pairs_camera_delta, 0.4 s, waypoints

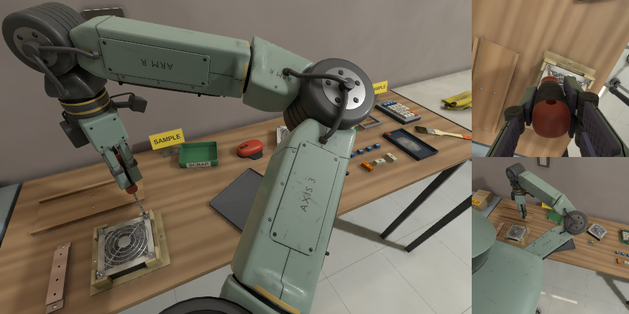R -227 29 442, 0 72 69, 70 50 -51, 31. Base. Head -20 44. Camera 539, 0 -72 -69

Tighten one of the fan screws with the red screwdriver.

position x=-3 y=-3 z=+3 rotation rx=-0.1 ry=-39.2 rz=-37.8 grip=-9 | base forward=+0 left=+0 turn_left=+0.0
